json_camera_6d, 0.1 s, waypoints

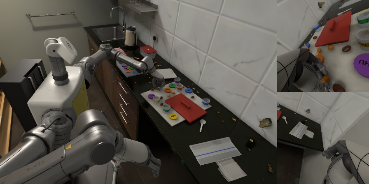R -10 242 566, -4 79 61, 100 3 3, 104, tips 9 -10 133, 25 112 135, 6 113 135, -11 113 131. L 155 -33 1405, -4 79 61, -97 -18 17, 16, tips 16 -35 134, 26 -67 135, 7 -66 135, -11 -44 66. Base. Camera 855, 4 -79 -61
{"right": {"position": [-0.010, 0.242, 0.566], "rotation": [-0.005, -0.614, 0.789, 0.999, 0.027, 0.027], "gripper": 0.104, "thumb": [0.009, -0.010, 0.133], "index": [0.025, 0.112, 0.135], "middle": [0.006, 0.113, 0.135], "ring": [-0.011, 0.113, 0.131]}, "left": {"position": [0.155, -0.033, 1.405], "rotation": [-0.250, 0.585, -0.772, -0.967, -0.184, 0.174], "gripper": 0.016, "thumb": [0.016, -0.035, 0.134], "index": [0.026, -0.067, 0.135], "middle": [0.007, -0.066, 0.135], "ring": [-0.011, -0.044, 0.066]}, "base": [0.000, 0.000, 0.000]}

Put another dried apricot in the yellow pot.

{"right": {"position": [-0.010, 0.243, 0.566], "rotation": [-0.003, -0.614, 0.789, 0.999, 0.030, 0.027], "gripper": 0.104, "thumb": [0.009, -0.010, 0.133], "index": [0.025, 0.112, 0.135], "middle": [0.007, 0.113, 0.135], "ring": [-0.011, 0.113, 0.131]}, "left": {"position": [0.155, -0.038, 1.401], "rotation": [-0.252, 0.586, -0.770, -0.967, -0.179, 0.181], "gripper": 0.002, "thumb": [0.016, -0.038, 0.133], "index": [0.026, -0.065, 0.135], "middle": [0.007, -0.065, 0.134], "ring": [-0.011, -0.044, 0.067]}, "base": [0.000, 0.000, 0.000]}
